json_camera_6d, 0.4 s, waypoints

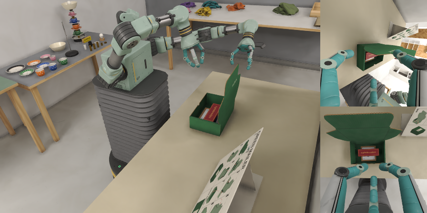R 184 -213 1183, 39 84 36, -83 50 -25, 31, tips 0 -23 146, 20 12 146, -20 12 146. L 474 -246 1367, -23 96 -18, 21 -13 -97, 102, tips 0 59 147, 51 -30 146, -51 -29 146. Base. Camera 878, -8 -81 -58
{"right": {"position": [0.184, -0.213, 1.183], "rotation": [0.395, 0.202, -0.896, -0.830, 0.496, -0.254], "gripper": 0.031, "thumb": [0.000, -0.023, 0.146], "index": [0.020, 0.012, 0.146], "middle": [-0.020, 0.012, 0.146]}, "left": {"position": [0.474, -0.246, 1.367], "rotation": [0.949, 0.264, 0.175, 0.215, -0.131, -0.968], "gripper": 0.102, "thumb": [0.000, 0.059, 0.147], "index": [0.051, -0.030, 0.146], "middle": [-0.051, -0.029, 0.146]}, "base": [0.000, 0.000, 0.000]}

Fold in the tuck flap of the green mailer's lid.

{"right": {"position": [0.186, -0.216, 1.183], "rotation": [0.417, 0.191, -0.889, -0.816, 0.509, -0.274], "gripper": 0.031, "thumb": [0.000, -0.024, 0.146], "index": [0.021, 0.012, 0.146], "middle": [-0.020, 0.012, 0.146]}, "left": {"position": [0.478, -0.245, 1.362], "rotation": [0.950, 0.267, 0.165, 0.208, -0.143, -0.968], "gripper": 0.103, "thumb": [0.000, 0.059, 0.147], "index": [0.052, -0.030, 0.146], "middle": [-0.051, -0.030, 0.146]}, "base": [0.000, 0.000, 0.000]}
